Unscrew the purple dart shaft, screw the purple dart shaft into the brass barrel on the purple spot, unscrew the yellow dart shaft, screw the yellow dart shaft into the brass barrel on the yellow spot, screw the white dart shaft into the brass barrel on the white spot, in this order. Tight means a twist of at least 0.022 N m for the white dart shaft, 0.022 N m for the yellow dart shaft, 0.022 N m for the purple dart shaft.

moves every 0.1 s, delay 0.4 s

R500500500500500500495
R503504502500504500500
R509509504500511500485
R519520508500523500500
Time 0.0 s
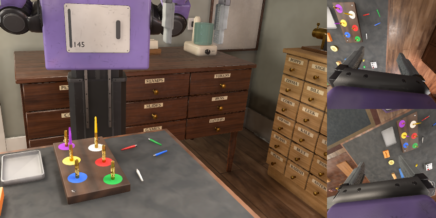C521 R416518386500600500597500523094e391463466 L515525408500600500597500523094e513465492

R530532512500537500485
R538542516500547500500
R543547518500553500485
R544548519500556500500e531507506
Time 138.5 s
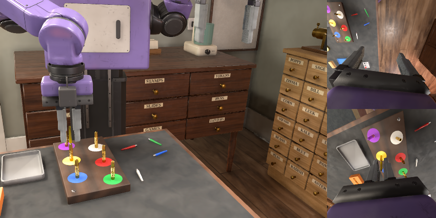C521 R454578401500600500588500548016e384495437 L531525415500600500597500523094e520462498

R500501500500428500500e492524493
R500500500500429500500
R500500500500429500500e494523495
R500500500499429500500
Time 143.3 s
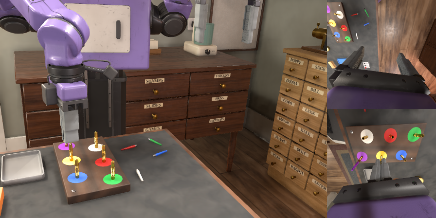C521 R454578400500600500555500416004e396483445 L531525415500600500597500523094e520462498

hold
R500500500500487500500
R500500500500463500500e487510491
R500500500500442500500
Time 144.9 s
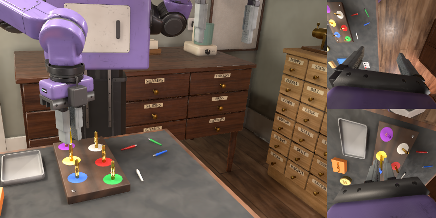C521 R454578401500600500548500588016e381501435 L531525415500600500597500523094e520462498

R500500500500429500500
R500500500500429500500e496522496
R500500500500428500500
R500500501500428500500e495521498
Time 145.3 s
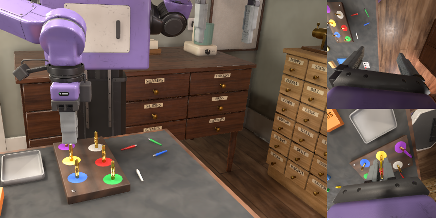C521 R454578400500600500462500592016e378508433 L531525415500600500597500523094e520462498

R500500500500429500500
R500501500500429500500e496521499
R500500500500429500500
R500500500500429500500e499520499
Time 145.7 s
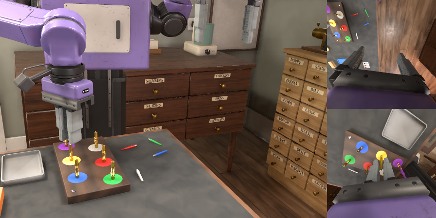C521 R454578400500600500408500538016e377514432 L531525415500600500597500523094e520462498

R500500500500429500500
R500501500500442500484
R500500500500466500500
hold
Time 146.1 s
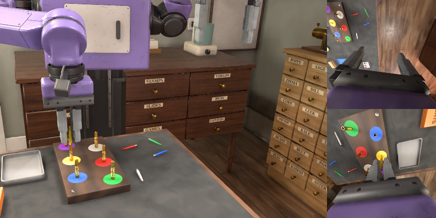C521 R454578400500600500418500442016e376522432 L531525415500600500597500523094e520462498

hold
R500500501500513499500e499501500
R500500501500537499500
R500500501500558500500e500489500
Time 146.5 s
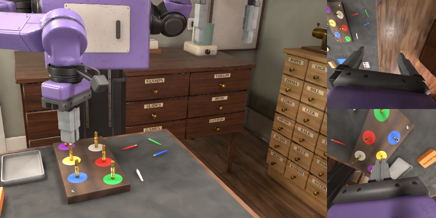C521 R454578400500600500468500405004e376526432 L531525415500600500597500523094e520462498

R500501501500569500500
R500501501500571500500
R500501501500571500500e502480501
R500501501501571500500
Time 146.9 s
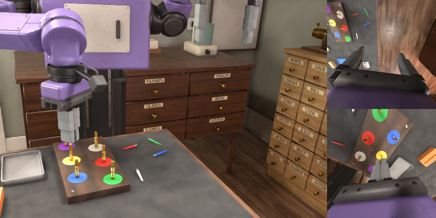C521 R454578400501600500445500417004e376524432 L531525415500600500597500523094e520462498

R500500501501572500500e503482502
R500500501501572500500
R500500501501571500500e506482502
R500500501501571500500
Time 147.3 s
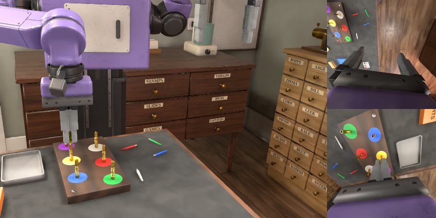C521 R454578400500600499402500479004e376518432 L531525415500600500597500523094e520462498

R500500501500571500500e505480504
R500500501500571501500
R500500501501571501500e508481505
R500500501501571500500
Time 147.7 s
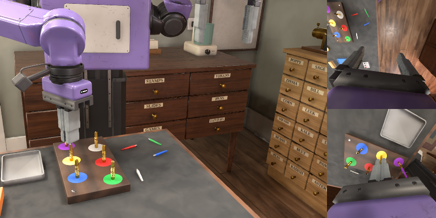C521 R454578400500600500430500572004e377510433 L531525415500600500597500523094e520462498

R500500501500571500500e508481506
R500500501500572500500
R500500501501572500500e511480508
R500500501501571500500
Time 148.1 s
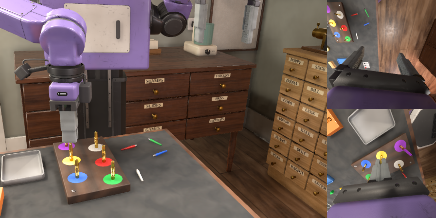C521 R454578400500600500501500600004e380504435 L531525415500600500597500523094e520462498

R500500501500571500500e514480510
R500500501500571500500
R500500501500571500500e517480512
R500500501500571500500
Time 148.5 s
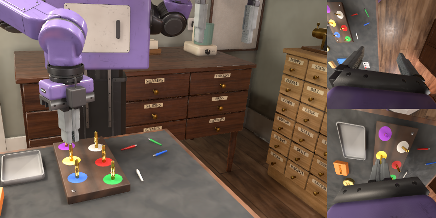C521 R454578400500600500579500561004e383496437 L531525415500600500597500523094e520462498

R500500501500571500500e520482514
R500500501500558500500
R500500501500534500500
hold
